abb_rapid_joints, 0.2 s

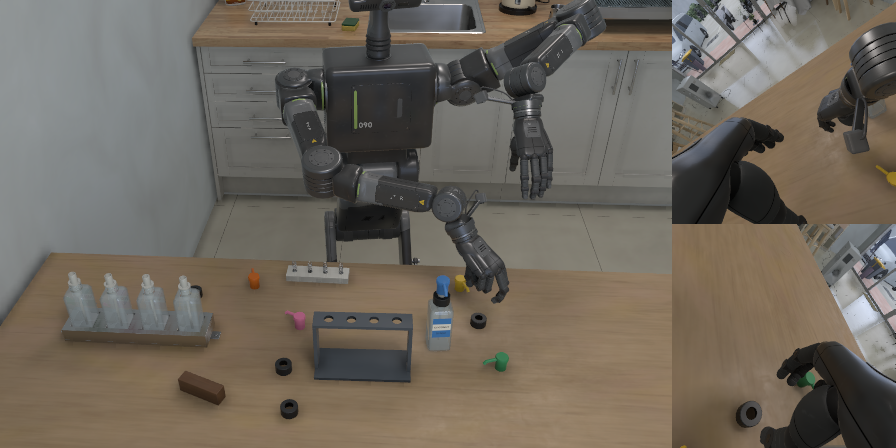R joints 79 -6 -87 60 61 -55 30, 534 183 978, -1 -1 -100, 74 67 -1, 56, tips 15 11 125, 24 82 126, 6 82 126, -10 40 66, -21 39 60. L joints -16 124 28 125 90 -55 58, 408 278 1186, 0 0 -100, -100 0 0, 96, tips 15 12 123, 21 -106 124, 4 -106 125, -13 -107 122, -28 -104 102. Torso joints 373. Base. Camera 1713 -220 2014, -82 5 -57, 7 100 -2
T_ROB_R: MoveAbsJ [78.6,-6.0,-86.9,60.3,61.1,-55.2,29.5], vmax, fine, tool0;
T_ROB_R: g_MoveTo 56.3;
T_ROB_R: Set_thumb [14.7,10.7,124.8];
T_ROB_R: Set_index [24.1,81.9,125.8];
T_ROB_R: Set_middle [6.0,82.1,125.7];
T_ROB_R: Set_ring [-9.7,40.0,65.9];
T_ROB_R: Set_little [-21.2,38.8,59.6];
T_ROB_L: MoveAbsJ [-15.5,124.1,28.0,125.5,90.4,-54.8,58.4], vmax, fine, tool0;
T_ROB_L: g_MoveTo 96.0;
T_ROB_L: Set_thumb [15.0,12.0,123.1];
T_ROB_L: Set_index [21.1,-105.6,124.2];
T_ROB_L: Set_middle [4.0,-106.2,125.3];
T_ROB_L: Set_ring [-12.6,-106.9,121.5];
T_ROB_L: Set_little [-28.2,-104.4,102.2];
Set_torso [372.6];
Set_base [0.0,0.0,0.0];

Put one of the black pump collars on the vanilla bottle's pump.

T_ROB_R: MoveAbsJ [74.5,-6.6,-89.1,57.5,58.4,-50.6,29.6], vmax, fine, tool0;
T_ROB_R: g_MoveTo 56.4;
T_ROB_R: Set_thumb [14.8,10.8,124.8];
T_ROB_R: Set_index [24.0,82.0,125.8];
T_ROB_R: Set_middle [6.0,83.0,125.7];
T_ROB_R: Set_ring [-9.7,40.0,65.7];
T_ROB_R: Set_little [-20.5,38.9,58.9];
T_ROB_L: MoveAbsJ [-15.4,124.1,28.1,125.4,90.5,-54.9,58.3], vmax, fine, tool0;
Set_base [0.1,-0.1,0.0];
